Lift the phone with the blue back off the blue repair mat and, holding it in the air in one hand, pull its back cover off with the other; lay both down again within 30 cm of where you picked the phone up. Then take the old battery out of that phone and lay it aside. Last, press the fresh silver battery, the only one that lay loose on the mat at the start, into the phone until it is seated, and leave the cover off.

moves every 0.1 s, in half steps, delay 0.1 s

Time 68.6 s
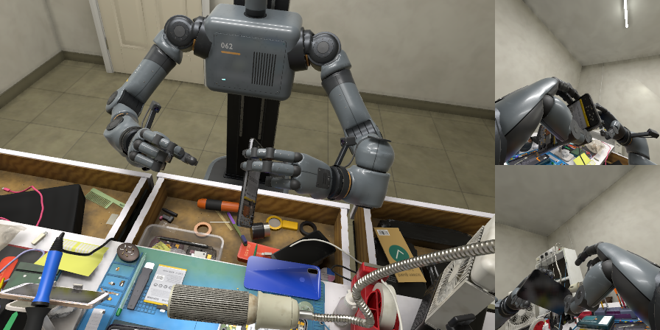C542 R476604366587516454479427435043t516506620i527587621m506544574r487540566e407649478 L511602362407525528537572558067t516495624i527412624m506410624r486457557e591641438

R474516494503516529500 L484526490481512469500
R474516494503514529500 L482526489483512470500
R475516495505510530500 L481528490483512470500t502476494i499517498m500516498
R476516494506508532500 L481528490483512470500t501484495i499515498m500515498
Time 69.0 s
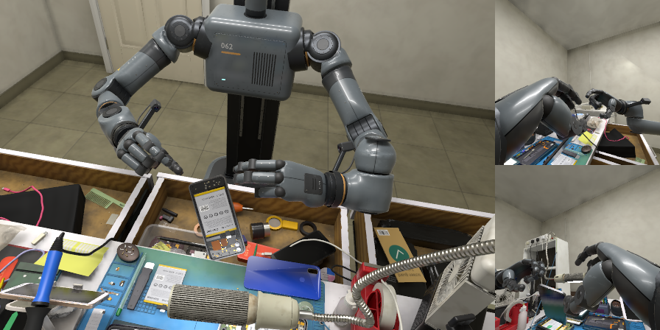C542 R470608364576535445488425435043t517506620i527587621m506544575r487540566e397638480 L507609360419549531558568544025t518466620i526426624m506424623r486457557e587632431

R480510496504506526500 L485522492486508475500t499509504i500500501m500500502r500503510
R490504498 L493510498494504487500t498513506i500499502m500499503
L500502500t498511505i500500502m500500503
Lt499500501
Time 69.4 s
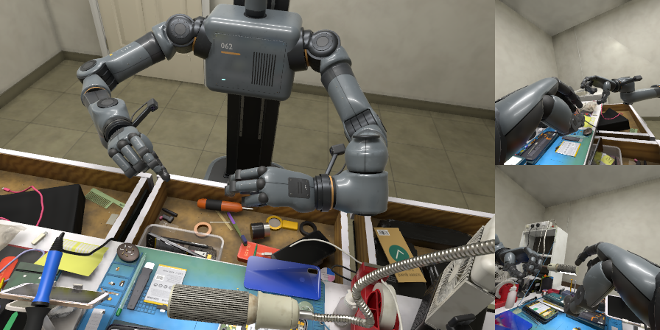C542 R466611363568546443496425434043t517506620i527587621m506544575r487540566e393630481 L505614358429562531570562536021t517469623i525432625m506430624r487460565e585628429

Lt500495500i499506500m500505500
Li499506500m500506500
Lt500496500i499506500m500506500
Lt500496500i499506500m500506500
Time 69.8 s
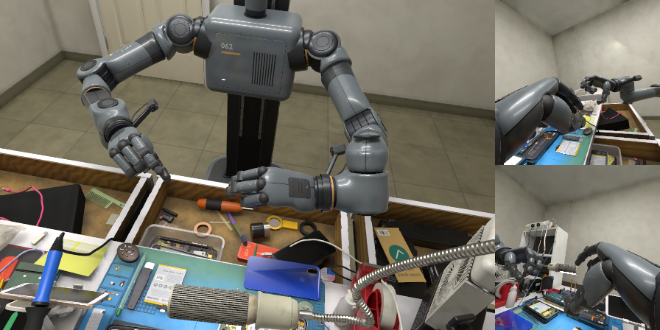C542 R467611363568546443496425434043t517506620i527587621m506544575r487540566e393630481 L505614358428563531570562536010t517465623i525439625m506437625r487460566e585628429

Li499506499m500506499
Lt500496500i499507499m500506499
Lt500496500m500505500
Lt500496500i500503500m500504500
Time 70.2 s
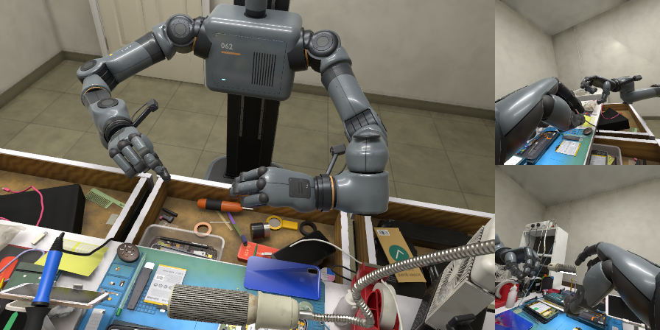C542 R467611363568546443496425434043t517506620i527587621m506544575r487540566e393630481 L505614358428562531570562536000t517461624i524447624m506445624r487460566e585628429

Lt501495498i500502499m500502499
Lt501493497i500503499m500503498r500500499
Lt500502500i500493502m500504496
Lt499521504i502478504m500512481
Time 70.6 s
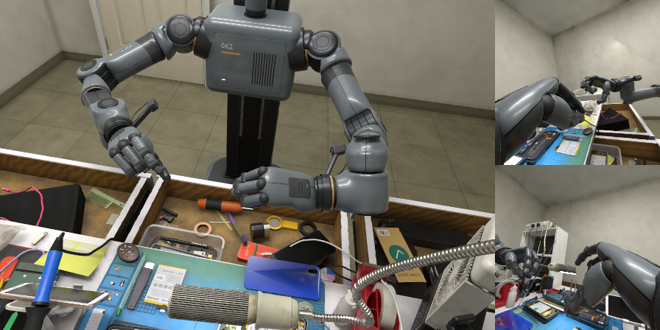C542 R467611363568546443496425434043t517506620i527587621m506544575r487540566e393630481 L505614358428562531570562536000t517458623i524447625m506448623r487460566e585628429

Lt497541502i503464502m500511465r500500501
Lt500546499i504460499m500505460
Lt502530497m500497471
Lt502520496i502481496
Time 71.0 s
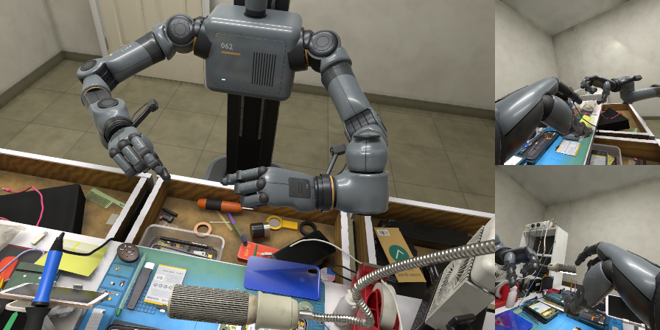C542 R467611363568546443496425434043t517506620i527587621m506544575r487540566e393630481 L505614358428562531570562536049t516499625i528407627m506459583r487460567e585628429

hold
hold
hold
R488504502498506504500 L495504504504500492500t500497501i500504501
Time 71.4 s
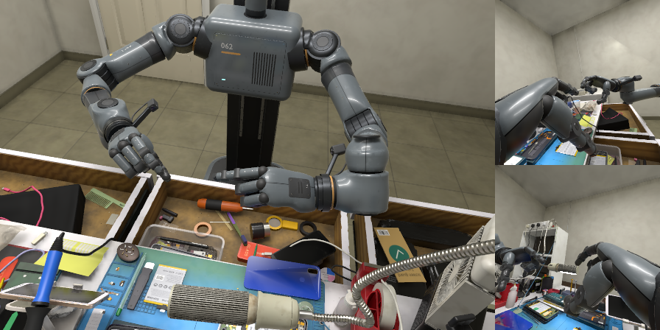C542 R467611363568546443496425434043t517506620i527587621m506544575r487540566e393630481 L505614358428562531570562536070t517512622i529395624m506456575r487460567e585628429

R478508505499514508500 L491510508508498485500t500491501i499509501
R468510506502518514500 L486514512510496478500t500490501i499511501
R461512507502520521500 L482520513512494471500t500489501i499512498
R460512505505520527500 L480522514514494467500t500490497i499512493
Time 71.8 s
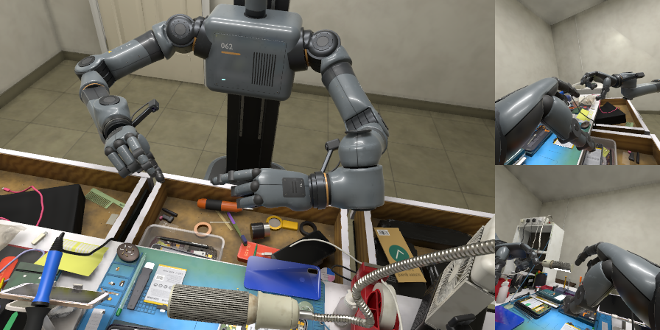C542 R461613363558552437495425434043t517506620i527587621m506544575r487540566e389623485 L503617360436569534576550541056t517503623i528405625m506456575r487460567e586625428

R460512505509516529500 L479522515514492467500t500488490i499510491
R461510504513512531500 L480524517513490468500t500492491
R463508503514508532500 L480524517513488468500i500502495
R463508503514504532500 L479524515510486468500t500499501i500502499
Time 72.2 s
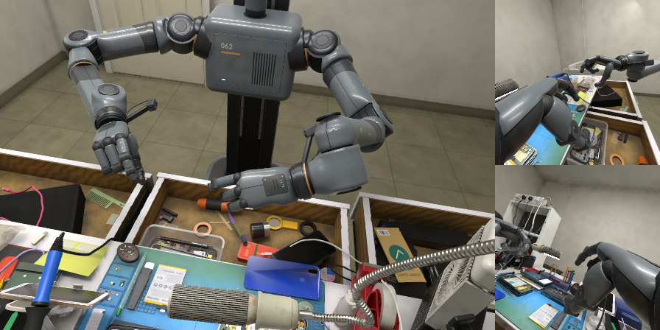C542 R452616364537567435504429429043t517506620i527587621m506544575r487540566e385602488 L499622363452579539583525550037t517490615i527418616m506456575r487460567e586621427

R464508504514500532500 L479524515508484469500t500494500i499507498m500500498r500500498
R466508503516494531500 L479526518508482469500t500499500i500501500m500500499r500499500
R467508502516492528500 L477526519505482469500t500495498i500504499m500500498r500500499
R470508502516488525500 L479524518502482472500t500493498i500505499m500500497r500500497
